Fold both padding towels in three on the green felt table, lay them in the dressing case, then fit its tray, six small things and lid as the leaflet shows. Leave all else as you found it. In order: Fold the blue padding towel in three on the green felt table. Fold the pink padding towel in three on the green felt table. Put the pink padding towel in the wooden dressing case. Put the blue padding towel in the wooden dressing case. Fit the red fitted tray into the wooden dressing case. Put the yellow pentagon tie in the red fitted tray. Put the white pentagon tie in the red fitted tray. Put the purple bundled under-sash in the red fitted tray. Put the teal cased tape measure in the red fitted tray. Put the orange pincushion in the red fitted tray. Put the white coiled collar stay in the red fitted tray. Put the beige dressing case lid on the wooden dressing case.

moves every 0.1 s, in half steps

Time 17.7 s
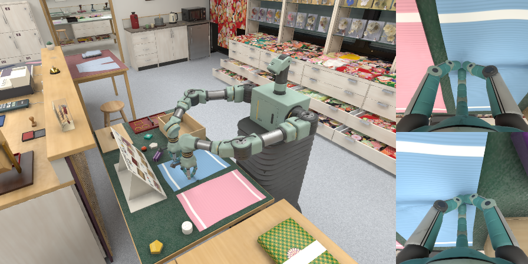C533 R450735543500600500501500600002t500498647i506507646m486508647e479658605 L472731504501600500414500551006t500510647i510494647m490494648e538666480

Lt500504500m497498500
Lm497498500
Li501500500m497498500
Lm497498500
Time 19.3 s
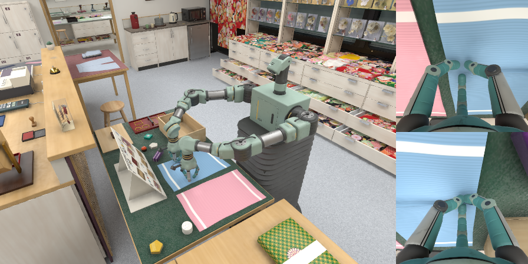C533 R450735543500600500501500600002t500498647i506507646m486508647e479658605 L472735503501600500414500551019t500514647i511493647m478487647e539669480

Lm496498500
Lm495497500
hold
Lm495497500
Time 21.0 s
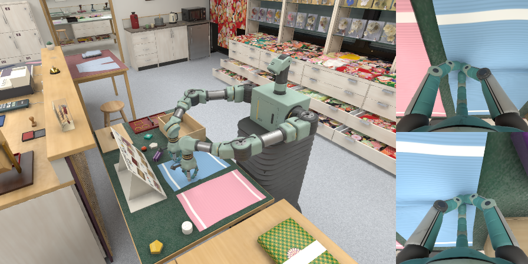C533 R450735543500600500501500600002t500498647i506507646m486508647e479658605 L472735504500600500414500551005t500503647i509494647m485491647e538669481

Lm505504499
Lm506504499
hold
Lm504502500
Lm505502500
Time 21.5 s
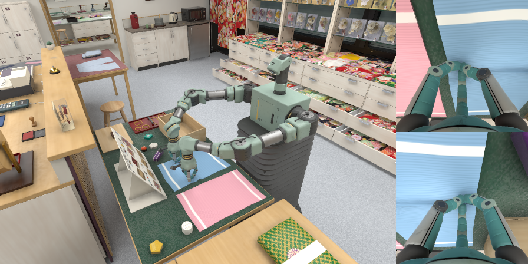C533 R450735543500600500501500600002t500498647i506507646m486508647e479658605 L472735503500600500414500551000t500502647i509494647m490494647e538669481

Lm505503500
Lm506503499
Lm504503499
Lt500494497i493504496m507504496
Lt500490495i488507493m512507493
Lt500487492i484509490m516509489
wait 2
L504490498t500491495i489508493m512508492
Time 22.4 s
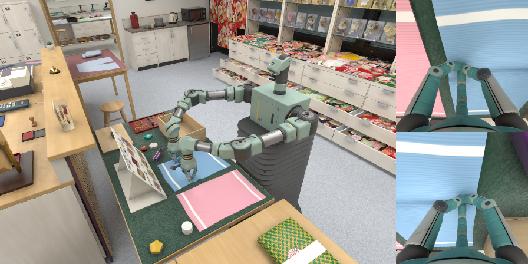C533 R450735543500600500501500600002t500498647i506507646m486508647e479658605 L472735504501600500414500551000t500502647i508495646m493494647e538669481

L506478499t500506499i500501497m500501497
L510470502499500503500t500520500i513493500m486493499
L513472504t500524500i518490500m482490500
L513482504499500503500t500522500e503504492
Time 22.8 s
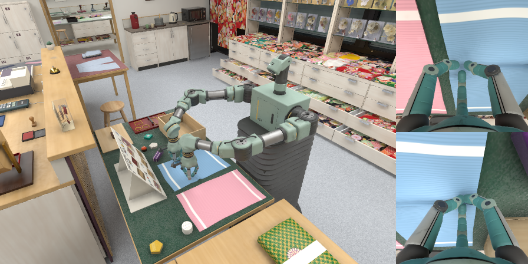C533 R450735543500600501501499600002t500498647i506507646m486508647e479658605 L473731504499600500414500551021t500517647i516491646m484491646e539666478

Le500508500
L504496500
Lt500502500
hold
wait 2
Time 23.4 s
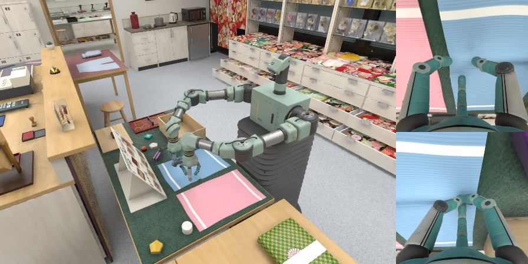C533 R450735543500600500501500600002t500498647i506507646m486508647e479658605 L474730504499600500414499551044t500530646i526485646m474485647e539667477

Lt500496502i497502501m495497501
hold
Lm495497501
Lt500495501i497502501m495497500
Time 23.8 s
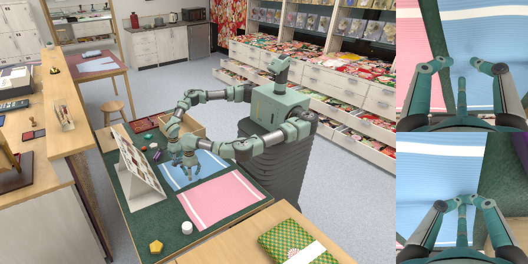C533 R450735543500600500501500600002t500498647i506507646m486508647e479658605 L474730504499600500414499551043t500526648i523486647m469482648e539667477

Lt500494500i497502501m496498500
Lt500493500i497502501m496498500
Lt500492498i497502500m495498499
Lt500493498i496502499m495498499
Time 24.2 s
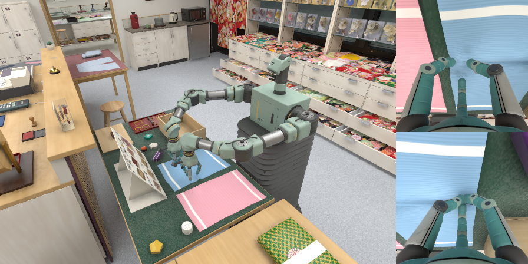C533 R450735543500600500501500600002t500498647i506507646m486508647e479658605 L474730504499600500414499551038t500517648i520488648m464480647e539667477

Li495503499m495497499
Lm495497500
Li496502500m496497500
Li496502499m497498500
